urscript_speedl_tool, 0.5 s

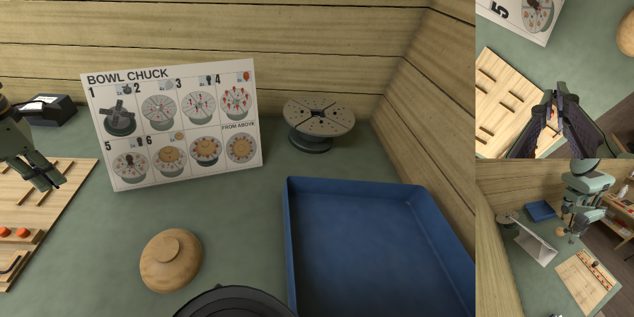R -376 332 277, 0 100 0, 63 0 -78, 6. Base. Head -2 45. Camera 1331, 0 71 71, 100 0 0

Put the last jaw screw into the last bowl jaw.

speedl(in_tool([0.000, 0.000, 0.000, 0.00, 0.00, 0.00]), a=5)
rq_move(255)
set_base([-0.004, -0.059, -0.131])
set_head([0.00, 0.00])
